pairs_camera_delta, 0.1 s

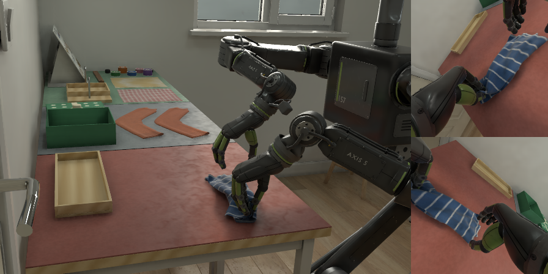R 79 66 1166, -4 95 32, -98 2 -18, 55, tips 15 11 124, 21 82 126, 4 82 126, -13 82 122, -28 85 109. L 95 150 989, -6 95 32, 97 12 -19, 0, tips 16 -38 125, 22 -51 126, 4 -48 126, -12 -47 122, -28 -49 109. Base. Camera 476, 4 -95 -31

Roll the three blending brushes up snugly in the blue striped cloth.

R: position x=+2 y=+15 z=+7 rotation rx=+0.0 ry=+0.0 rz=-0.1 grip=-1 thumb thumb_x=+0 thumb_y=+0 thumb_z=+0 index index_x=+0 index_y=+0 index_z=+0 middle middle_x=+0 middle_y=+0 middle_z=+0 ring ring_x=+0 ring_y=+0 ring_z=+0 little little_x=+0 little_y=+0 little_z=+0 | L: position x=+0 y=+0 z=+0 thumb thumb_x=+1 thumb_y=-18 thumb_z=-7 index index_x=-2 index_y=+10 index_z=-4 middle middle_x=+0 middle_y=+5 middle_z=-3 ring ring_x=+0 ring_y=+0 ring_z=+0 little little_x=+0 little_y=+0 little_z=+0 | base forward=+0 left=+0 turn_left=+0.0
